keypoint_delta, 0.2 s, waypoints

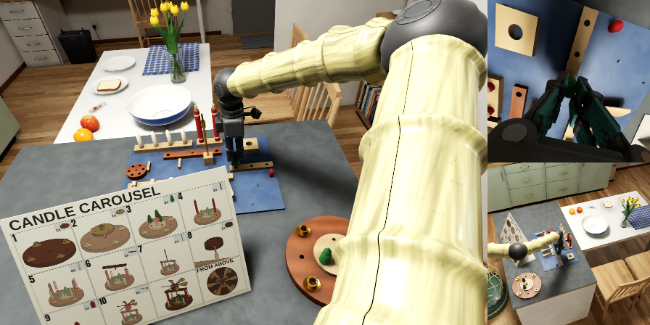R -49 620 700, 0 100 -1, 10 -1 -99, 14. Base. Camera 698, -2 69 73, 100 4 0

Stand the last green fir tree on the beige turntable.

R511477487500499495499499504
